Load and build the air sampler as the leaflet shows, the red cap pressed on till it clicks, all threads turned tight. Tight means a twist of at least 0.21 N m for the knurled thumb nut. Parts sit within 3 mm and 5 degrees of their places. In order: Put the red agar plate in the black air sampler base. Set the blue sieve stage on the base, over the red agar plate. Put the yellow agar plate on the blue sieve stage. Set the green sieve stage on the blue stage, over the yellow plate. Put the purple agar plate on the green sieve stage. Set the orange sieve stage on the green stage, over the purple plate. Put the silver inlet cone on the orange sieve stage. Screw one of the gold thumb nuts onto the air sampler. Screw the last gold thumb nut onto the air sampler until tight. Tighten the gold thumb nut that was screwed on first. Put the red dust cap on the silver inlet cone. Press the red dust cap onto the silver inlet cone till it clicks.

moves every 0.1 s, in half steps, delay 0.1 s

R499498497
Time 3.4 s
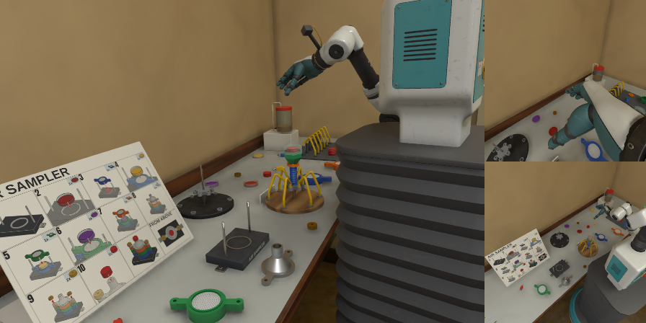C515 R535523547432573507493484599096t515488623i521606624m504606625r487607622l472604602e624549532

hold
R496498492497498501500
R494498487494498504500
R491500482491496507500
R489502477488494511500
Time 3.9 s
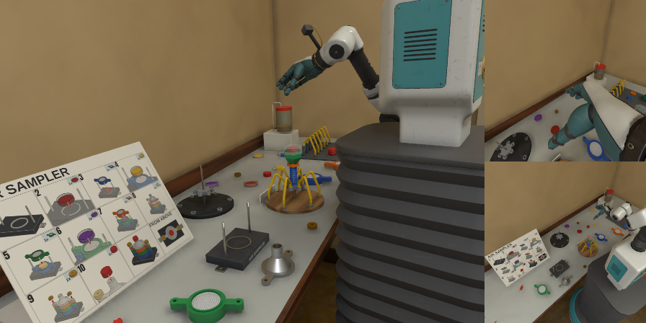C515 R535523546430572504493487599096t515488623i521606624m504606625r487607622l472604602e624549532

R484502471483492513500
R483502464477492517500
R483502456472492520500
R483502450465490522500
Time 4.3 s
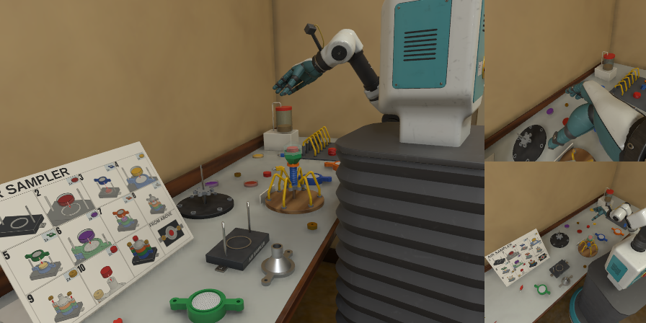C515 R531524540424564492488499599096t515488623i521606624m504606625r487607622l472604602e626550531

R483500445460488524500
R484496442453488526500
R488492437445490525500
R493488434438490525500
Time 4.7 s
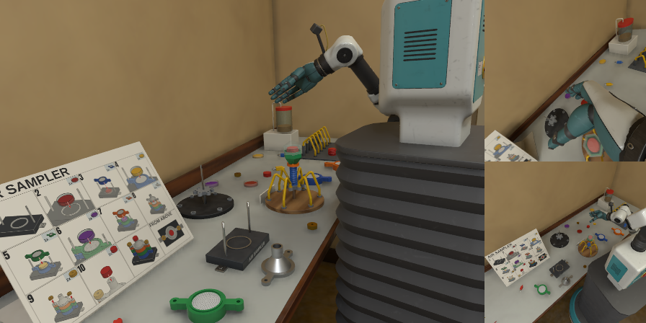C515 R528523528416544470479525595096t515488623i521606624m504606625r487607622l472604602e630551529

R495482435430490526500
R499476436422492524500
R504468440414494523500
R508464446406494521500
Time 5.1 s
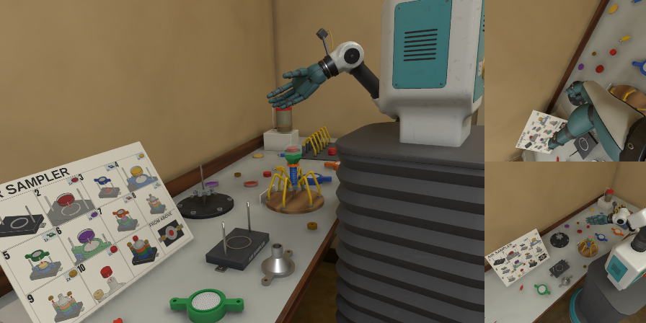C515 R527519515413509451467562571096t515488623i521606624m504606625r487607622l472604602e634552526

R512458458401496519500
R515454469394496514500
R517452482387498510500
R518452498381498508500
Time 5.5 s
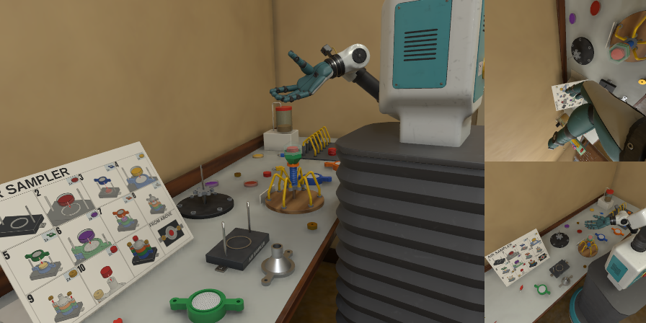C515 R530509507416465459456589515096t515488623i521606624m504606625r487607622l472604602e641553524

R519454513376498504500
R518460527373498501500
R515468541372498498500
R515478554368500495500
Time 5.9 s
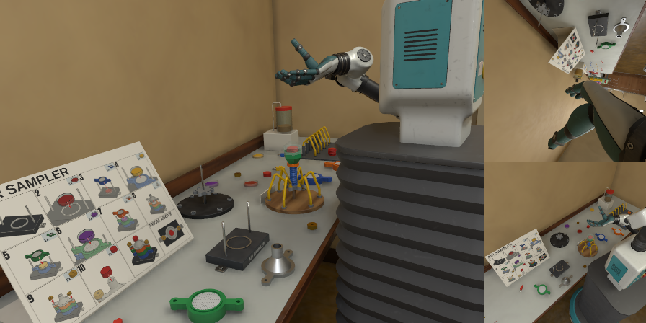C515 R535499513417445501454568442096t515488623i521606624m504606625r487607622l472604602e648552521

R514490564367500494500
R513504572365500493500
R511518580364500495500
R510532582367502494500
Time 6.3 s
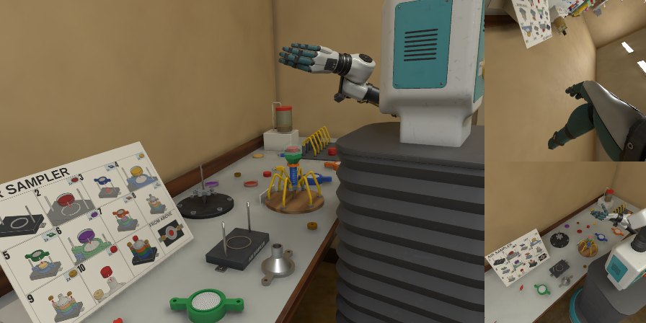C515 R538500528415470543456496410096t515488623i521606624m504606625r487607622l472604602e655551518

R511544580368504495500
R511556578372506496500
R512566574376510497500
R514576568380512499500
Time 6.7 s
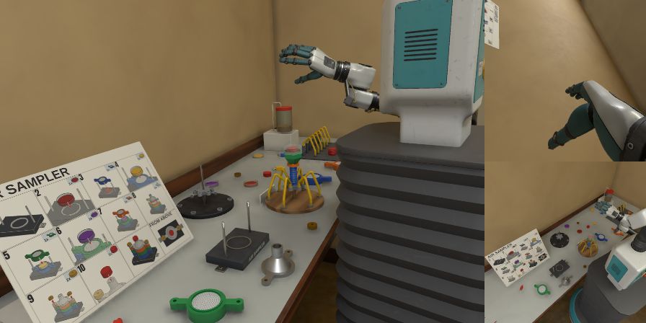C515 R541511545416518551453428448096t515488623i521606624m504606625r487607622l472604602e661549515

R518584563384514500500
R521590556388518499500
R522592548394520500500
R523590538401522500500
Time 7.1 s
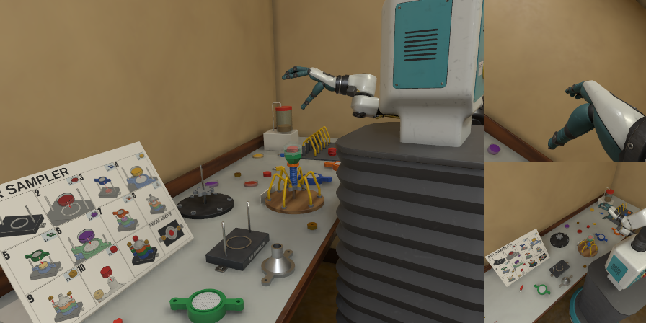C515 R546530557420552529452415520096t515488623i521606624m504606625r487607622l472604602e666548512

R525588532410524498500
R526586524416524498500
R526584517424524499500
R526578511433524498500
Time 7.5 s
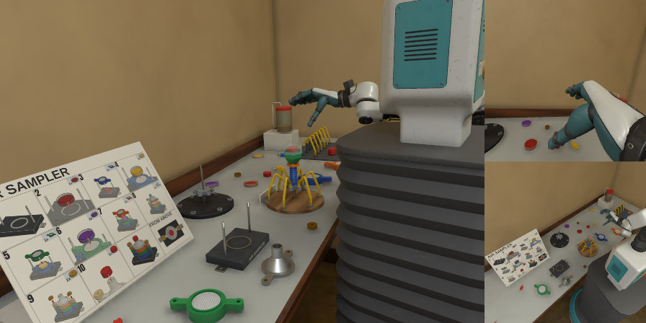C515 R552548562422563505460445573096t515488623i521606624m504606625r487607622l472604602e670546510

R525570507440522496500
R524562504446520496500
R523552502454518497500
R519544500463516496500
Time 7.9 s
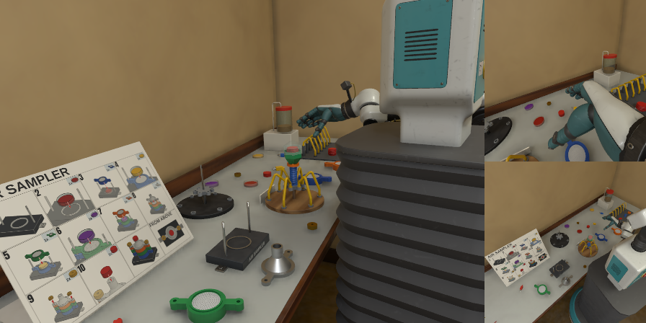C515 R558563563423562491472480594096t515488623i521606624m504606625r487607622l472604602e673544508

R513534498472514497500
R510526497480510497500
R505516498488506498500
R501506498494502498500
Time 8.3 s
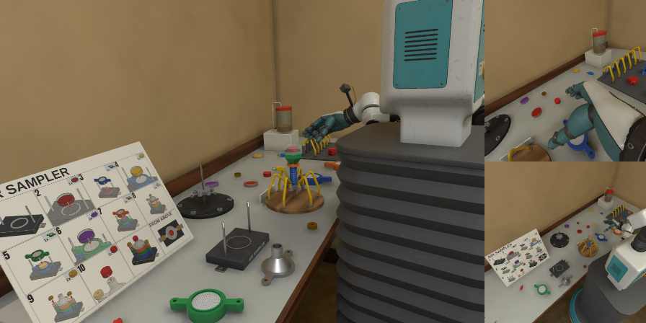C515 R561569563422561486481498598096t515488623i521606624m504606625r487607622l472604602e674543508

hold
hold
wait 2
R494496498
R494494498
